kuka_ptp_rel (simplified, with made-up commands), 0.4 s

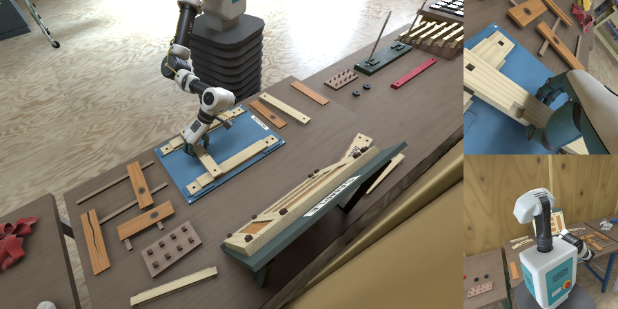R joints 6 45 88 8 -103 96, 339 -599 871, -7 1 -100, -25 -97 1, 34, tips 16 21 124, 24 70 125, 6 70 125, -10 43 56, -22 42 51. Torso joints 377. Base. Camera 831 -923 1560, -43 44 -79, 77 64 -6

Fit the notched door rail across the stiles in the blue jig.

PTP_REL {A1 -3.79, A2 2.34, A3 3.35, A4 2.73, A5 2.46, A6 3.76}
GRIP(19.1)
